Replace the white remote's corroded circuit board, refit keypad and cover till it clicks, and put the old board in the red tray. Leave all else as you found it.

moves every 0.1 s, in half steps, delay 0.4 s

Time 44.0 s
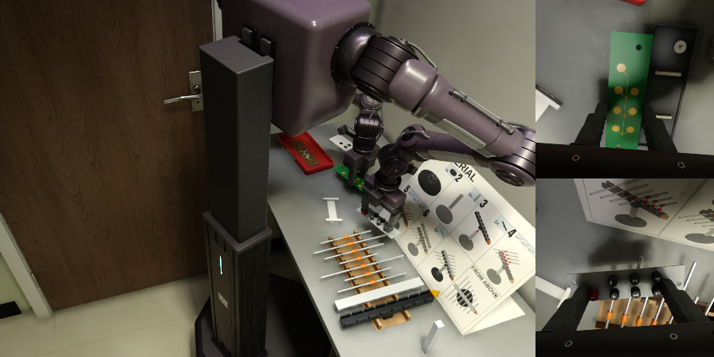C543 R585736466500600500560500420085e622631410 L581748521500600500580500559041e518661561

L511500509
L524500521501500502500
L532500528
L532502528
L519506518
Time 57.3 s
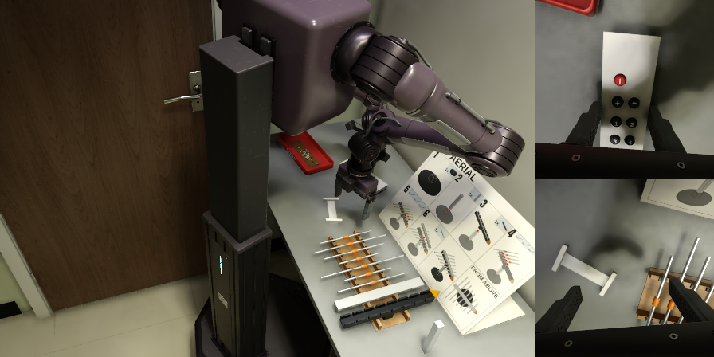C543 R569736479500600500560500420102e621643429 L588751531500600500581500559053e521659561

hold
L497496500
L497486500
L498472501
L494454505
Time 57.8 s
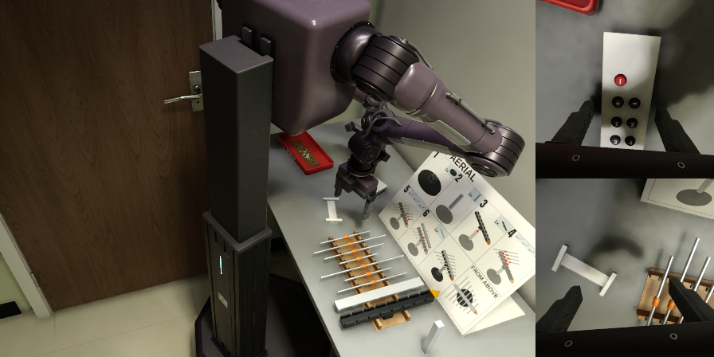C543 R569736479500600500560500420102e621643429 L588752531500600500581500559072e522659560

L489442512
L480446526
L471458536e485480540
L472472532e490476538
L482482521e495482525
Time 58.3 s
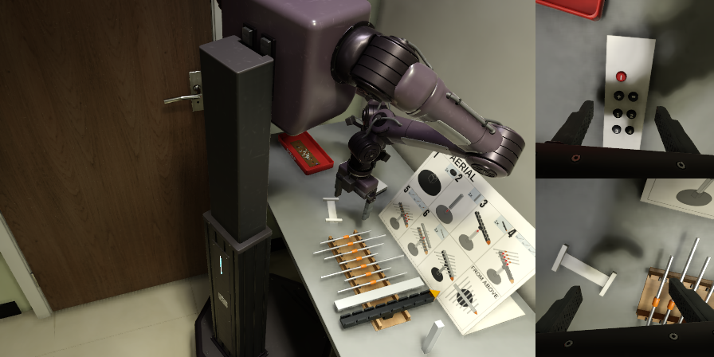C543 R569736479500600500560500420102e621643429 L587744531500600500581500559072e521658562

L489490509e499490511
hold
hold
hold
hold
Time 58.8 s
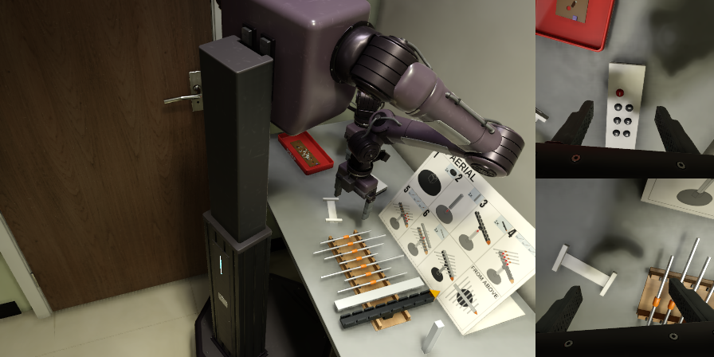C543 R568736479500600500560500420102e621643429 L582736539500600500581500559072e517654571

hold
hold
hold
hold
hold
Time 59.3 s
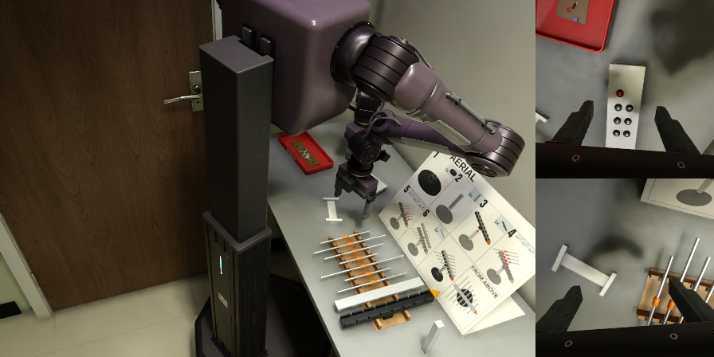C543 R569736479500600500560500420102e621643429 L582736539500600500581500559072e517653572

hold
hold
hold
hold
hold
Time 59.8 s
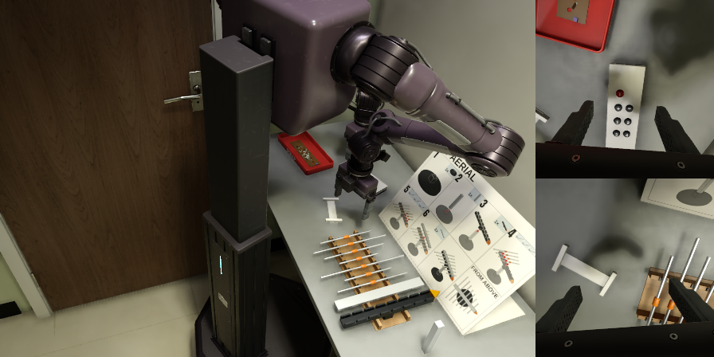C543 R569736479500600500560500420102e621643429 L582736539500600500581500559072e517653572

done
